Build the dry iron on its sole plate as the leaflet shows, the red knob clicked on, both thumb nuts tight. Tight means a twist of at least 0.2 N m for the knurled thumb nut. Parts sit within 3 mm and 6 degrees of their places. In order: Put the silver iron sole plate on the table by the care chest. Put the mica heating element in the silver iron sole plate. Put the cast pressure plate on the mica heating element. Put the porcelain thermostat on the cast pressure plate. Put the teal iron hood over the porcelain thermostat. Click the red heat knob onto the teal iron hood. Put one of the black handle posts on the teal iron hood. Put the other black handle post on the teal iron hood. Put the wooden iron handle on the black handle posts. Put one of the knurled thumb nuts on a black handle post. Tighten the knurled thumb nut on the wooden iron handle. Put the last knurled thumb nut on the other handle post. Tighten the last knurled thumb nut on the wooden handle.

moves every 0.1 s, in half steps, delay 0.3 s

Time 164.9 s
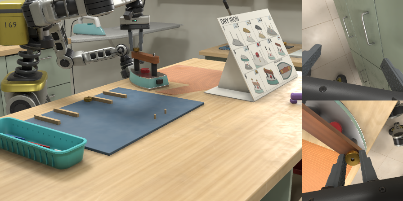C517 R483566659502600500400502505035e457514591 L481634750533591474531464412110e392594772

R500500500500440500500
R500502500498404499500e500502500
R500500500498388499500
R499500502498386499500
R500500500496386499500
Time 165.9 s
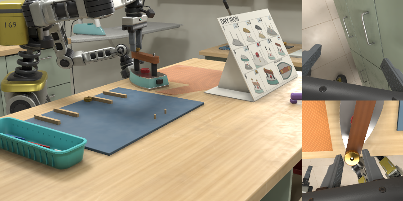C517 R483566659503600501461502408036e457516591 L481634750533591474531464412110e392595772

R500500500496388499500e500498500
R500500500496388501500
R500500500496386501500
R500500500498386499500
R500500500498386499500
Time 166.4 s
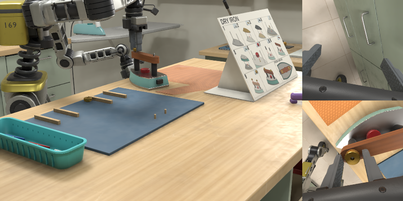C517 R483566659503600501559499420036e457517591 L481634750533591474531464412110e392594772

R500500500496388499500e500500500
R500500500496388499500
R500498500496386499500
R500500500496386501500
R500500500497386501500e501500503
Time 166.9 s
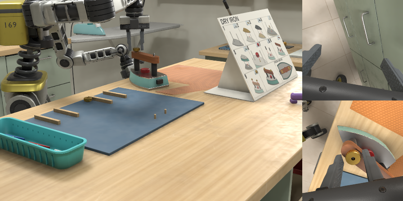C517 R483566659503600500599497510036e457519591 L481634750533591474531464412110e392594772

R500500500498388499500
R501500498498388499500
R500500500496386499500
R502500501496386499500
R499500502498386499500e500500500
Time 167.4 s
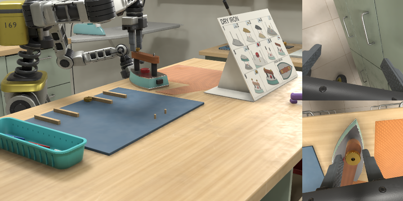C517 R483565659502600501542498591036e458520592 L481634750533591474531464412110e392595772

R500500500498388499500
R500500500496388499500
R500500500496404499500
R500500500498446499500
R500500500500482500500
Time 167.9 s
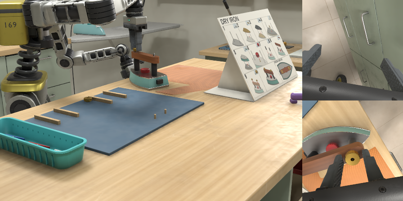C517 R483565659503600501443501582036e458521592 L481634750533591474531464412110e392594772

hold
R500500500
R500500500500502500464
hold
hold
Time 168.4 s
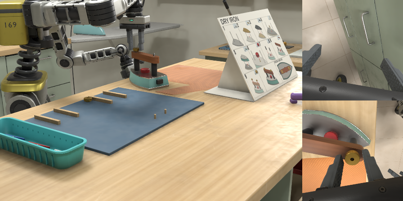C517 R483565659503600500413502549036e458522592 L481634750533591474531464412110e392594772

hold
R498500499500516500500
R498500499502558501500e498490499
R498500499504596501500
R500500500504612501500
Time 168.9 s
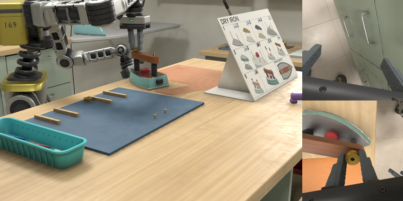C517 R483565659503600500413503550025e458522592 L481634750533591474531464412110e392594772

R500500500504614501500
R500500500504614501500
R500500500504614501500e499494497
R500500500504612501500
R500500500504612499500
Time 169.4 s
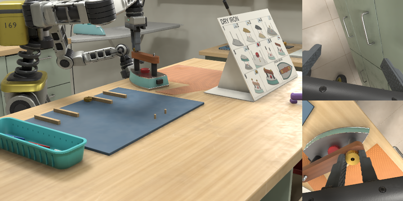C517 R483565659503600500475501597024e458521592 L481634750533591474531464412110e392595772

R500500500504614499500e497496497
R500500500504614499500
R498500499503614499500
R499500497503614499500e498494499
R498500499502612501500
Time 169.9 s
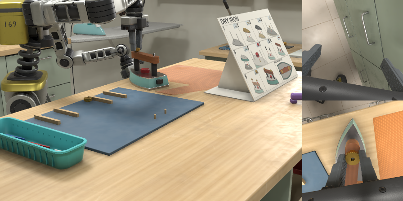C517 R483565660502600500570498571024e458520592 L481634750533591474531464412110e392594772

R498500499504612501500
R498500499504614501500e498490499
R498500499504614501500
R498500499502614501500
R498500499502614501500
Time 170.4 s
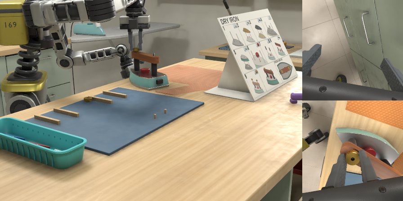C517 R483565660503600500597498476024e458519592 L481634750533591474531464412110e392594772

R498500499504612501500e498494499
R498502499504612501500
R500502500504614501500
R500502500504614501500e498492499
R500502500504614499500
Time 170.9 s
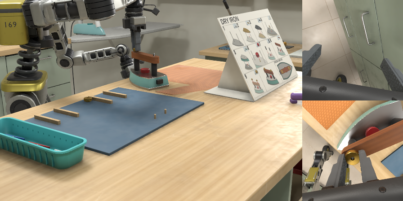C517 R483565659503600500528500404024e457517592 L481634750533591474531464412110e392594772

R501502498503614499500
R501502498504612499500
R501502498504612499500e496490499
R501500498504614499500
R499500497503598499500
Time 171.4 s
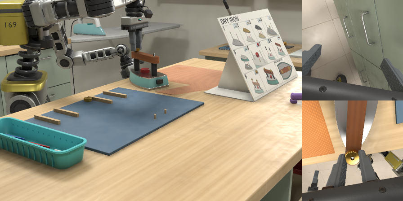C517 R483565660502600500432501427023e457515592 L481634750533591474531464412110e392594772

R499500497501554498500
R499500497500516500500
R499500497500502500500
hold
hold
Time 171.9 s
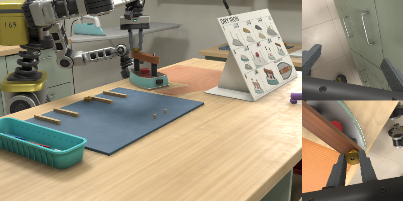C517 R483565660503600501400503503023e457514592 L481634750533591474531464412110e392595772

R499500497500498500513
hold
hold
hold
R500500500500482500500
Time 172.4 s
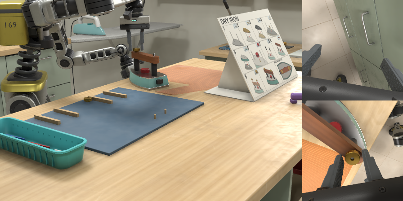C517 R483566659502600501400502504036e457514591 L481634750533591474531464412110e392595772

R500500500498440499500
R500500500496404499500
R499500502496390499500e502504501
R499500502498388499500
R502500501498386499500
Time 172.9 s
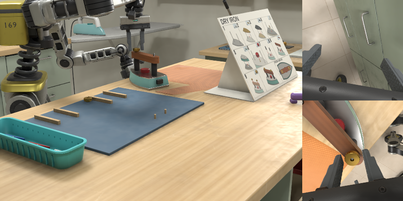C517 R483566659503600500403503476036e457514591 L481634750533591474531464412110e392595772

R503502499496386501500e502506501
R500500500496386501500
R500500500496386499500
R500500500498388499500e500502500
R500500500497388501500
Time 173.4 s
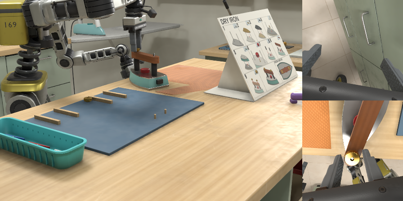C517 R483566659503600500471501404036e457516591 L481634750533591474531464412110e392594772

R500500500496386499500
R500500500496386499500
R500500500496386499500e500500500
R500500500497388501500
R500500500497388501500
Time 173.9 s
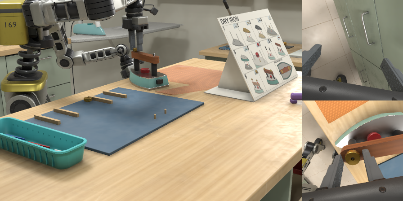C517 R483566659503600500568498427036e457518591 L481634750533591474531464412110e392594772

R500500500496386499500
R500500500496386499500
R500500500496386499500e500500500
R500500500498386499500
R500500500498386499500
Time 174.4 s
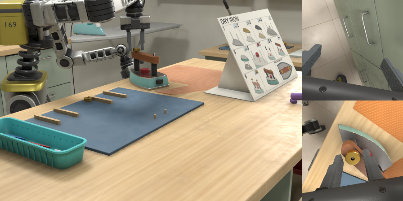C517 R483566659503600500598497521036e458519592 L481634750533591474531464412110e392594772

R500500500496388499500
R500502500496388499500e500500500
R500502500496386501500
R500500500497386501500
R500500500498386499500
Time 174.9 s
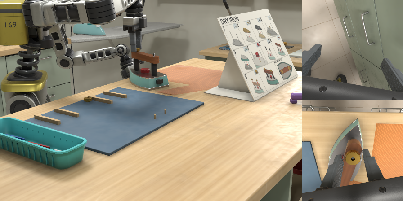C517 R483566659503600500532499595036e458521592 L481634750533591474531464412110e392594772

R500500500498388499500e499502497
R500500500496388499500
R500500500498404499500
R500500500498446499500
R500500500500482500500
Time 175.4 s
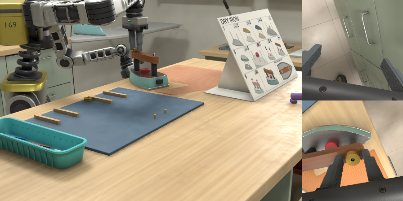C517 R483566659503600500435501576036e458521592 L481634750533591474531464412110e392594772

hold
hold
R501500498500502500464
hold
hold
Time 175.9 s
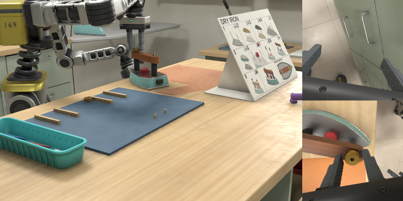C517 R483566659503600501413502548036e458522592 L481634750533591474531464412110e392594772

hold
R500500500500518500500
R500500500502560501500
R500500500502596501500e500494500
R500500500502610501500
R500500500504612501500
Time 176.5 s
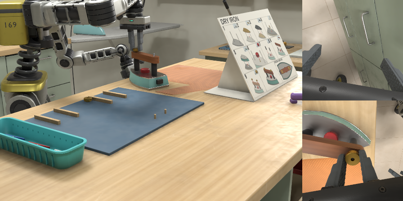C517 R483566659503600501415502553025e458522592 L481634750533591474531464412110e392594772

R500500500504614501500e497492497
R500500500504614499500
R500500500504614499500
R500500500504614501500
R500500500504614501500
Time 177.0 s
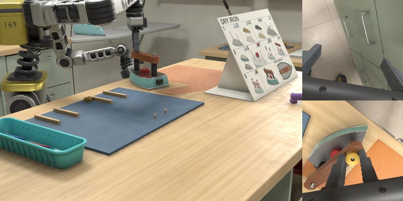C517 R483566659503600500495500600025e458521592 L481634750533591474531464412110e392594772

R500500500504614499500e497490497
R501500498504614499500
R501500498504612499500
R499500497504614499500
R499500497503614499500
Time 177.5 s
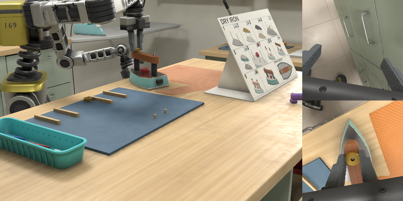C517 R483566660502600500583498555025e458520592 L481634750533591474531464412110e392595772

R498500499502614501500e498488499
R498500499502614501500
R498500499502614501500
R498500499504612501500
R498500499504612501500
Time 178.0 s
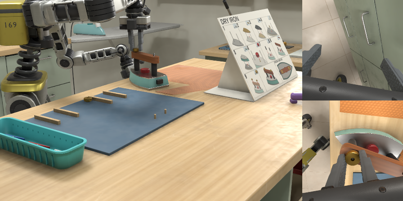C517 R483566660503600500590498456025e457518592 L481634750533591474531464412110e392595772

R498500499504614501500e497492497
R498500499504614501500
R498500499504614499500
R498500499504614499500
R498500499504614501500e498492499
